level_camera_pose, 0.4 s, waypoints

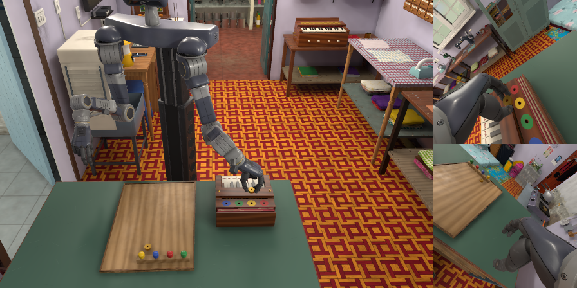R -545 891 1207, 0 100 0, 13 0 -99, 64, tips 15 7 125, 24 86 125, 6 86 125, -10 40 66, -22 39 59. L 134 910 1023, -1 100 0, -100 -1 -9, 18, tips 15 -30 125, 24 -64 126, 6 -62 125, -10 -42 56, -22 -42 51. Base. Camera 1890, 0 56 83, 100 0 0
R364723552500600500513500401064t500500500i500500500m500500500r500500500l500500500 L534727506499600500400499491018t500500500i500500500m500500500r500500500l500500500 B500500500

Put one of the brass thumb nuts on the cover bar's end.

L550728517499600500407499464003t502486496i499509498m500504498
